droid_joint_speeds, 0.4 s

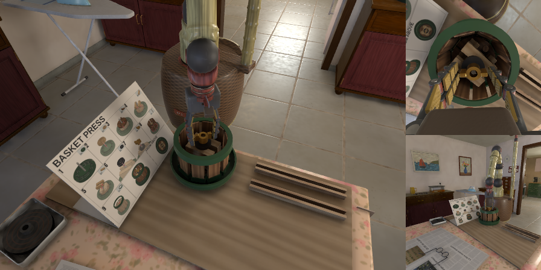R joints -33 -1 40 111 1 31 167, 378 229 954, -1 0 -100, -71 70 1, 65. Torso joints 264. Base. Camera 852 516 1519, -60 -36 -71, -52 86 0

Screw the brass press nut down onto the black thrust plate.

[0.00, 0.01, 0.00, -0.01, 0.01, 0.02, -1.19, 0.50, 0.000, 0.000, 0.000, 0.000]
